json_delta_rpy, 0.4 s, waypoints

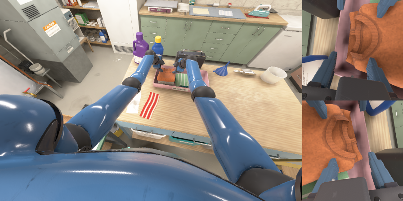R 835 -37 96, 49 38 -78, 85 0 53, 60. L 834 72 95, 49 -38 -78, -85 0 -53, 60. Base. Camera 98 14 703, 52 11 -85, 21 -98 0

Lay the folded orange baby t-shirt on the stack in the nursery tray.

{"right": {"position": {"x": 5.3, "y": 0.2, "z": -0.4}, "rotation": {"roll": 0.1, "pitch": -2.6, "yaw": 0.0}}, "left": {"position": {"x": 5.5, "y": 0.2, "z": 0.2}, "rotation": {"roll": 0.1, "pitch": -2.6, "yaw": -0.1}}, "base": {"forward": 0.0, "left": 0.1, "turn_left": 0.0}}
